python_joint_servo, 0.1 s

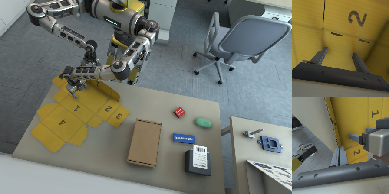R joints 100 18 -116 126 65 -75 28, 349 -46 68, 35 -4 -94, 93 -8 35, 3. L joints 82 2 -102 68 87 -76 -27, 466 -40 15, 0 0 -100, -100 8 0, 79. Torso joints 337. Base. Camera 727 512 916, -45 -16 -88, -49 87 9
right.servo_j([1.739, 0.309, -2.017, 2.194, 1.134, -1.317, 0.495])
right.gripper.move(0.003)
left.servo_j([1.430, 0.030, -1.780, 1.195, 1.517, -1.320, -0.464])
left.gripper.move(0.079)
torso.move(0.337)
base.move(0.000, 0.000, 0.000)

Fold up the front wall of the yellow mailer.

right.servo_j([1.738, 0.309, -2.017, 2.190, 1.134, -1.316, 0.494])
right.gripper.move(0.000)
left.servo_j([1.436, 0.037, -1.778, 1.217, 1.515, -1.324, -0.450])
left.gripper.move(0.080)
